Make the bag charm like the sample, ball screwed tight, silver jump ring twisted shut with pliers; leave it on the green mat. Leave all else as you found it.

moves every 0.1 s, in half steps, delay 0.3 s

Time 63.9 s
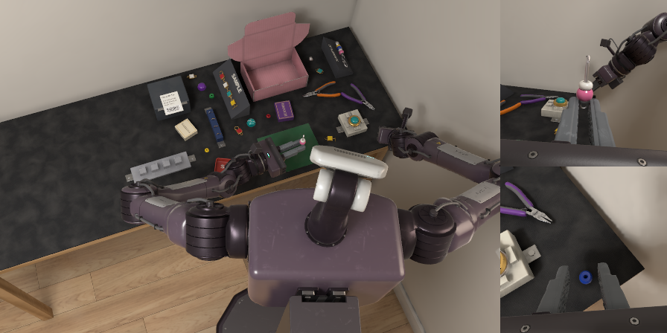C564 R625873466511574566599500484032e657775371 L547847439591496541541500409011e436802371

R499510497
hold
hold
hold
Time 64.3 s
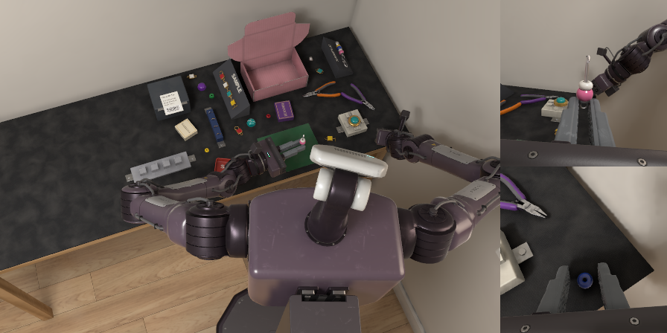C564 R626880468511574566599500484032e654779374 L547847439591496541541500409011e436802371

R499498497500500500496
hold
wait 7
R498496499500500500496
hold
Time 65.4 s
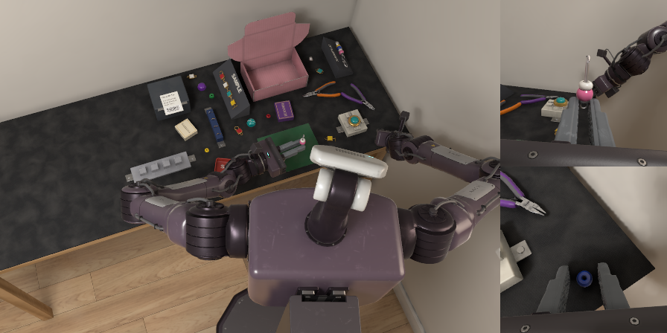C564 R625880468511574566599500484030e654779374 L547847439591496541541500409011e436802371

R499498497500500500496
hold
R499498497500500500496
hold
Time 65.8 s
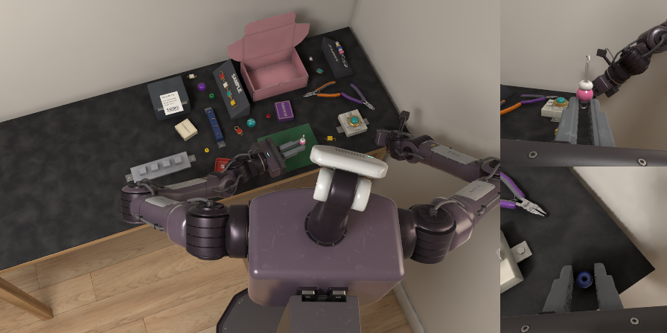C564 R625880468511574566599500484024e654779374 L547847439591496541541500409011e436802371

R498498499500500500496
hold
hold
hold
hold
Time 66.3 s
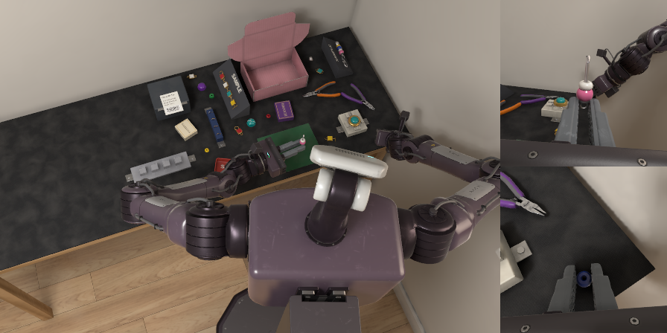C564 R625880468511575566599500484017e654779374 L547847439591496541541500409011e436802371

R498472499
R491446505
R465444524500498500500
R438454543500496500500
R422458554500494500500
R418458554498494499500
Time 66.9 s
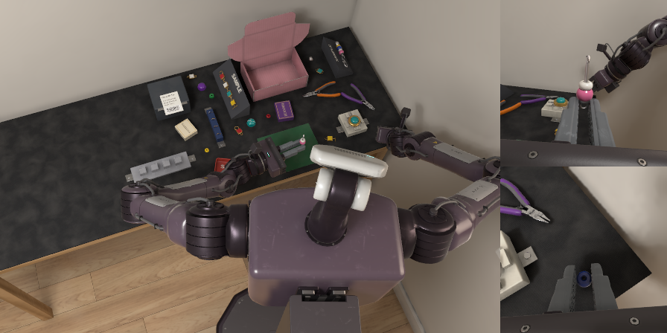C564 R624873469510575566599500484017e655776374 L547847439591496541541500409011e436802371

R414454548498492499500
R413452539500492500500e452492551
R414446528500492500500
R413442519500490500500
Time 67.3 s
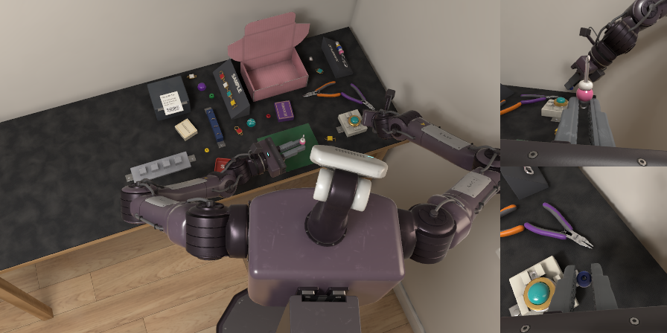C564 R607864481507575566599500489017e646776384 L547847439591496541541500409011e436802371

R414440502498488499500
R417440486498488499500
R422438468500488500500
R427438451500486500500
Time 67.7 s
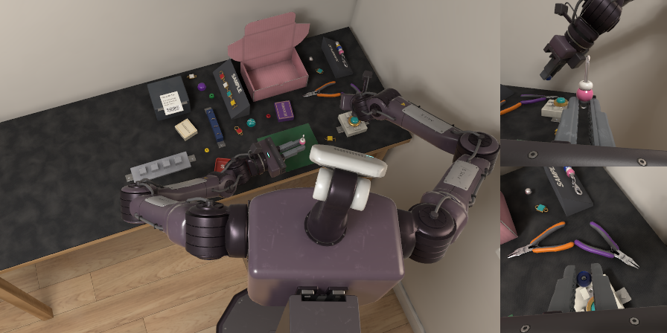C564 R590854487503575566600500495017e640774391 L547847439591496541541500409011e436802371

R438442436500486500500
R448446425498486499500
R455452417498484499500
R459458413500484500500
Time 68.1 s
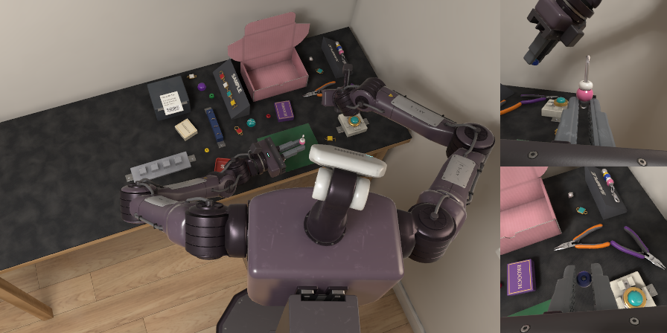C564 R570838479496575566600499507017e638770394 L547847439591496541541500409011e436802371

R463464405499486502500e509486495
R466468402499484502500
R467478405500482500500
R468486412500482500500
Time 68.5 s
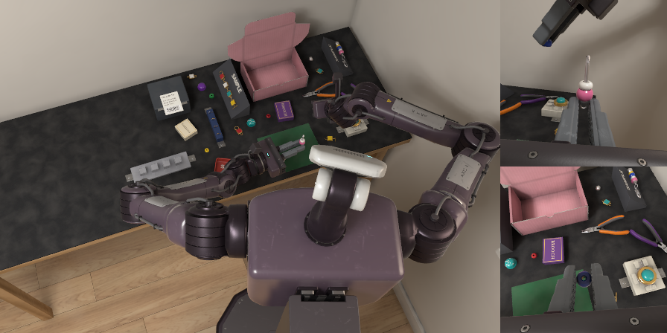C564 R560828461488576564598499518017e641767392 L547847439591496541541500409011e436802371

R468500427500482500500
R467512446500482500500
R468518469502482501500
R473520486502486501500
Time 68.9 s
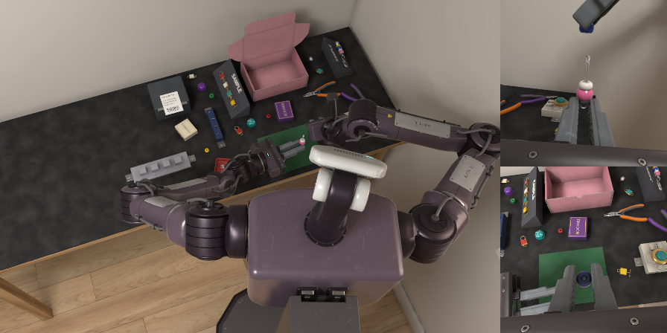C564 R553824441480575563595500532017e642767391 L547847439591496541541500409011e436802371

R485512495502492501500
hold
hold
hold
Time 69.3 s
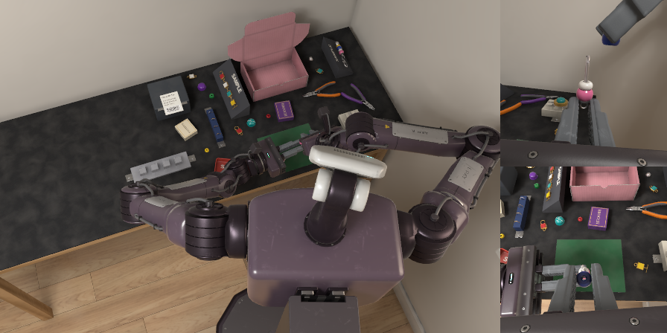C564 R547828435473575561591499542017e642769391 L547847439591496541541500409011e436802371

hold
hold
R498500504
R497500512
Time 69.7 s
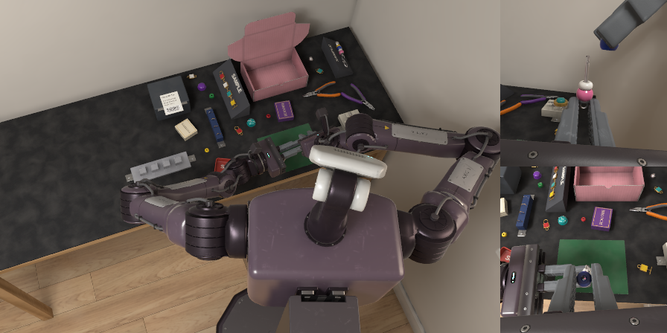C564 R546828435472574561590499543017e642770390 L547847439591496541541500409011e436802371

R496502514
R496502514
R497504512
R499504508
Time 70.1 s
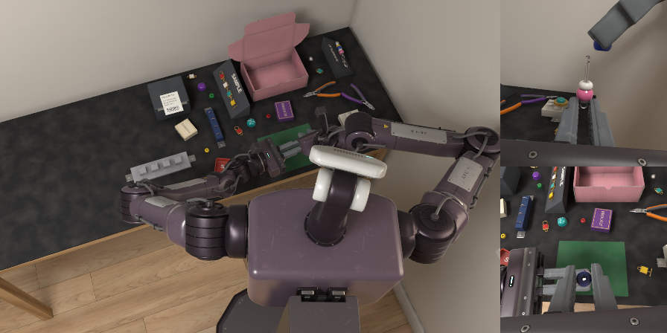C564 R546829437472575561590499543017e641770391 L547847439591496541541500409011e436802371

R499508502
R501514498
R501516498
R501512498
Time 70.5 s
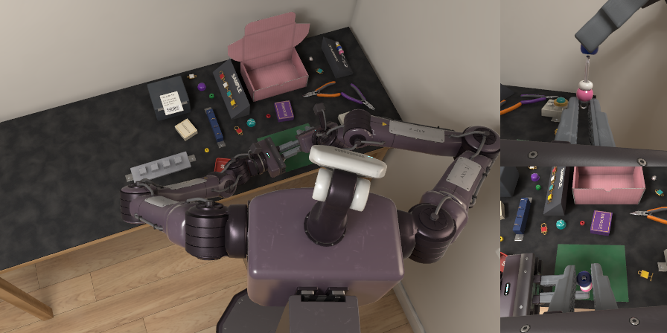C564 R545830440472575561590499543017e641770391 L547847439591496541541500409011e436802371

R501508498
hold
hold
hold
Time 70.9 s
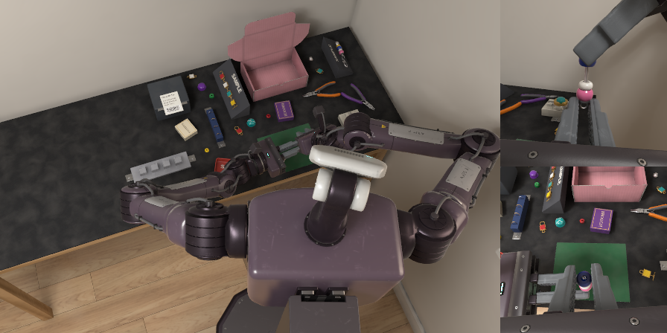C564 R545834440472574561590499543017e641772391 L547847439591496541541500409011e436802371

R500498496500500500511
hold
hold
R501498498
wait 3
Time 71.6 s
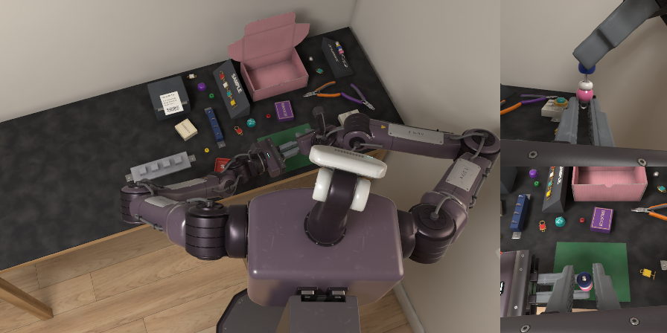C564 R545834440472575561590499543027e641772391 L547847439591496541541500409011e436802371

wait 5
B501500502
B502499508
R501500498 B504497518
B506495527
B508494536
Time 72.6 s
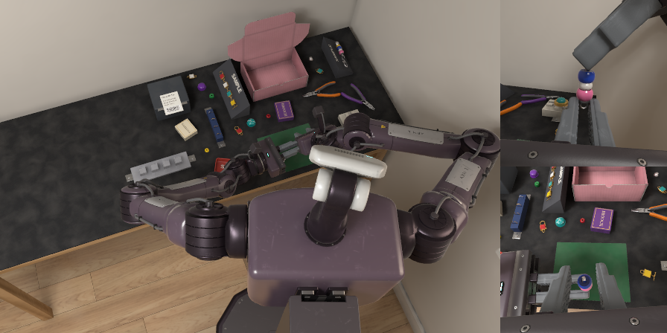C564 R545833440472574560590499543028e641772391 L546847439591496541541500409011e436802371

B510494544
B513493551
B514492558
B515491563
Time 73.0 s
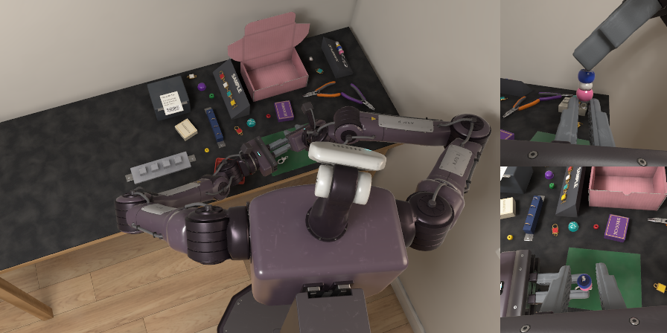C564 R536834443466575557586499551028e637772401 L537847442587496549549500413011e434802365

B516490568
B518489573
B518489576
B518489578
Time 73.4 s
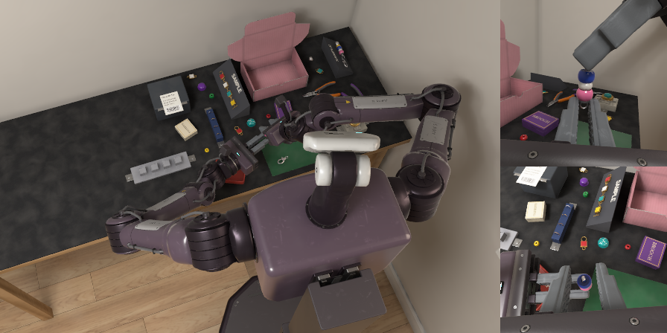C564 R513834447455575549573499569028e619772430 L515847447574496567567500426011e430802347

B519489579
B519489578
B519489577
B518489576
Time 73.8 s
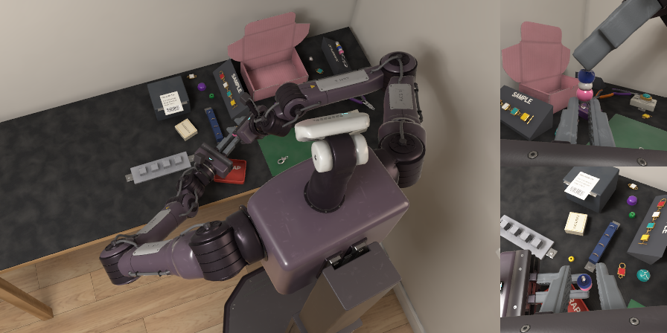C564 R487834446444575537554499584028e594772454 L489847445556496583583500444011e430802329

B517490572
B516491567
B515491561
B513492556
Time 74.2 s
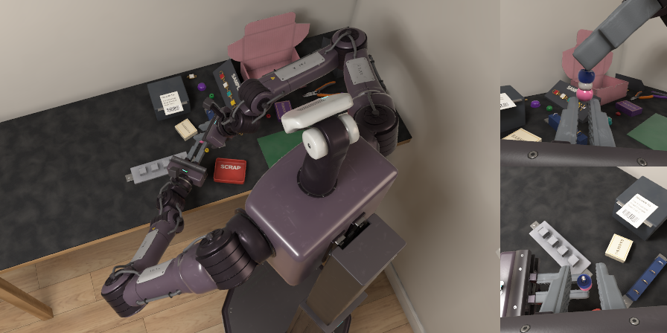C564 R465834440438575524536499593028e573772468 L467847440538496593593500462011e434802315

B511493550
B510494542
B508495533
B505496524
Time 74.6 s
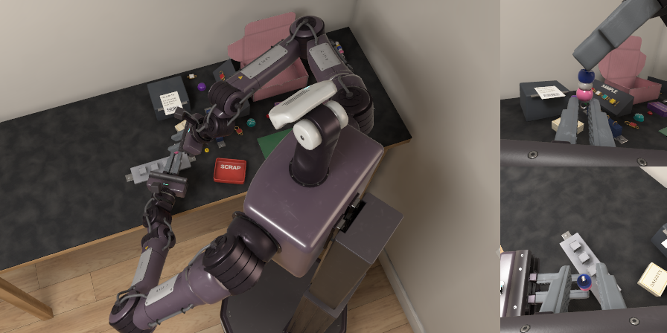C564 R446834429434575511516499599028e541772480 L448847430518496598598500482011e441802299

B503497515
B502499506
hold
hold
